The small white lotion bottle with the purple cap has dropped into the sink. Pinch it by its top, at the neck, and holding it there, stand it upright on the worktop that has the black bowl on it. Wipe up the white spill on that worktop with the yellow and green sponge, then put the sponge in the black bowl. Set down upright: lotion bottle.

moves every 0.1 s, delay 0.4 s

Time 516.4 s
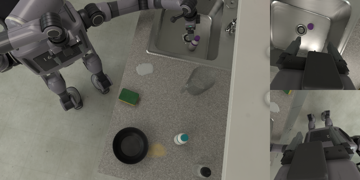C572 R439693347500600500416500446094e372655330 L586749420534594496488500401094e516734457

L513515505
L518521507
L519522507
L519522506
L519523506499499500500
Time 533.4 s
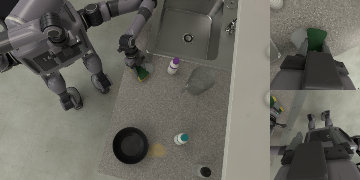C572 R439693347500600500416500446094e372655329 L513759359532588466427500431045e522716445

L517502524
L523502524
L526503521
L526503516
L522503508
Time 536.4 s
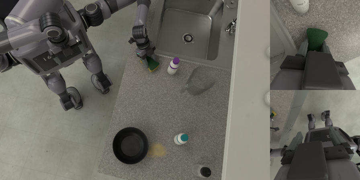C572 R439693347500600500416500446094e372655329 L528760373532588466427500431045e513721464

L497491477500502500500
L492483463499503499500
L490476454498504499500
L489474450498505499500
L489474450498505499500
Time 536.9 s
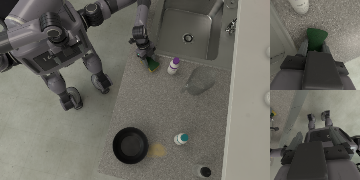C572 R439693347500600500416500446094e372655329 L528759371532588465427500432045e516720460

L488474450498505499500e508482449
L489474450498505499500
L489476449498505499500
L488479448498505499500
L488483447498505499500
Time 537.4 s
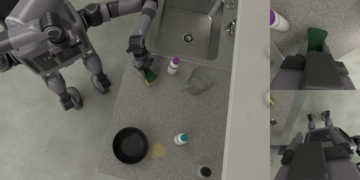C572 R439693347500600500416500446094e372655330 L523749349531587462422500437045e524715439

L488487447497505499500
L488491446497505499500
L487495445498505499500
L487499444498505499500e481495455
L487503444497505498500
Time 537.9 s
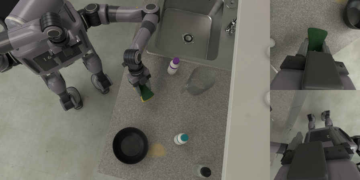C572 R439693347500600500416500446094e372655330 L517737322528586457417499444045e524707413

L488504445497505498500
L488506445498505499500
L488506446498505499500
L489506448498505499500
L491505457498504499500
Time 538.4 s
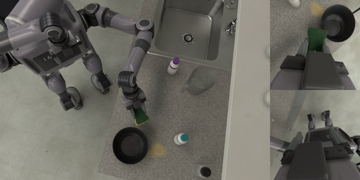C572 R439693347500600500416500446094e372655329 L511735293526584451412499452045e515705388

L494504469498502499500
L498502484498501499500
hold
hold
hold
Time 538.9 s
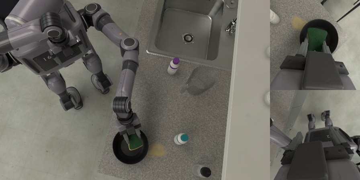C572 R439693347500600500416500446094e372655329 L505738266522582448409499460045e498707366

L500500500
hold
L500505500
L499516500500500501500
L499526500
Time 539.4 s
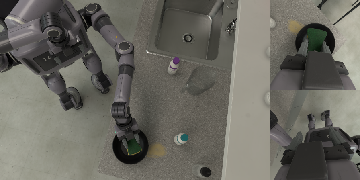C572 R439693347500600500416500446094e372655329 L504738262523581446408499461045e494708363

L499532500e507513504
L499531500e506513504
L499526500e504511503
L500517500
L500507500
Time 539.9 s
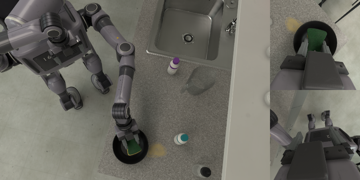C572 R439693347500600500416500446094e372655329 L504744262522581446408499460045e495711363

hold
hold
L500501500500501500531
hold
hold
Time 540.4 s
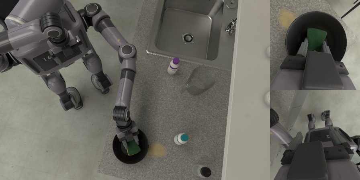C572 R439693347500600500416500446094e372655329 L504755262522581446408498460045e497716364

hold
hold
hold
L500495500
L501486500
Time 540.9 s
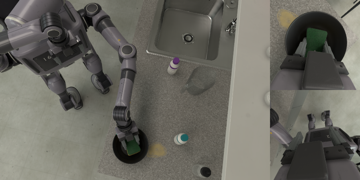C572 R439693347500600500416500446094e372655329 L504755262521581446408498461076e497716364

L500473500
L500462501
L498455505
L496454511499500499500
L494457520e512476515
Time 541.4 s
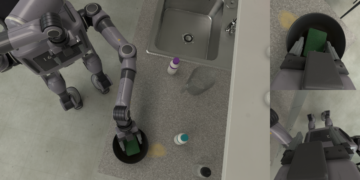C572 R439693347500600500416500446094e372655329 L504751262521581446408499461076e496713364

L492462529500500500500
L490469535
L488475538
L489481535
L492486528
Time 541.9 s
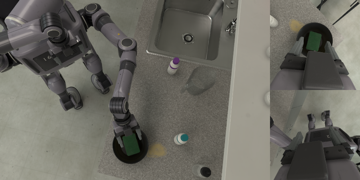C572 R439693347500600500416500446094e372655329 L502731267522580445408499461076e498704367

L495492517
hold
L499500501
hold
hold
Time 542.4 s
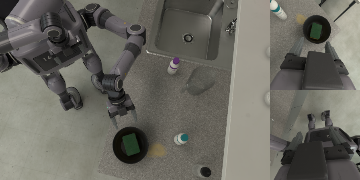C572 R439693347500600500416500446094e372655329 L497718284522580445408499461076e507698379

hold
hold
hold
hold
hold
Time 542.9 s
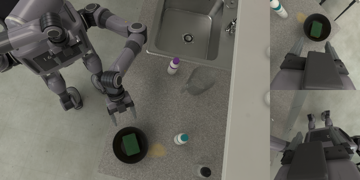C572 R439693347500600500416500446094e372655329 L496718286522581445408499461076e508697380

hold
hold
hold
hold
hold
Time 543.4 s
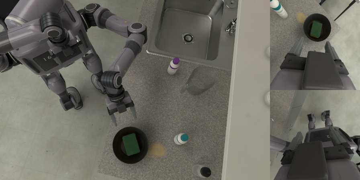C572 R439693347500600500416500446094e372655329 L496718286522581445408499461076e508697380

hold
hold
hold
hold
hold
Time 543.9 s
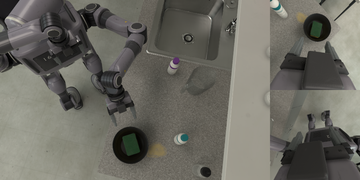C572 R439693347500600500416500446094e372655329 L496718286522581445408499461076e508698380

done
